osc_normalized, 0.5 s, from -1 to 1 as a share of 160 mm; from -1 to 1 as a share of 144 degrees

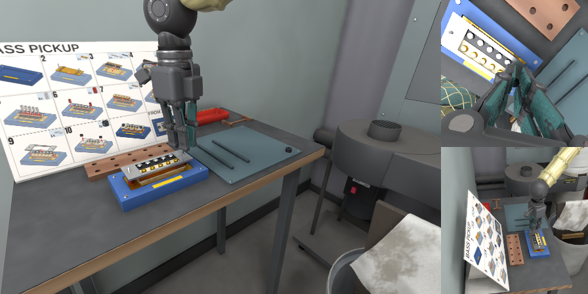R 784 -361 80, -1 -1 -100, 10 -100 1, 10. Camera 455 -71 274, 55 -71 -44, -79 -62 1

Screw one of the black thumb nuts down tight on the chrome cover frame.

[-0.001, -0.004, -0.031, -0.001, 0.000, 0.001, 0.87]
